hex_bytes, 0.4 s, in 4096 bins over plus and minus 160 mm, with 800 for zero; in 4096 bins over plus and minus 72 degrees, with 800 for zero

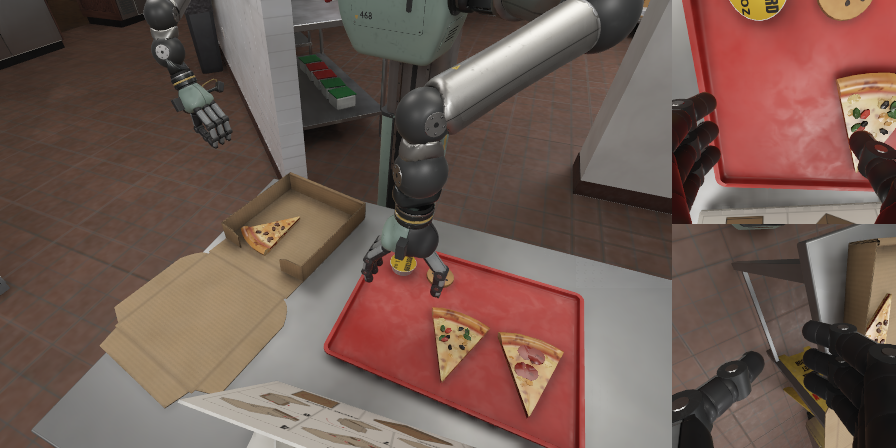R -339 510 915, 34 90 -26, 73 -43 -53, 29, tips 0 -25 145, 23 23 146, 0 22 146, -23 22 147. L 110 543 451, -1 100 0, 89 1 -46, 101, tips 0 61 145, 23 -58 147, 0 -58 147, -23 -59 147. Base. Camera 1526, -2 67 74, 100 3 0

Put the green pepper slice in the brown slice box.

801805800804800800C32800800800800800800800800800800800800724CAD935807804715329800800800800800800800800800800800800800800800
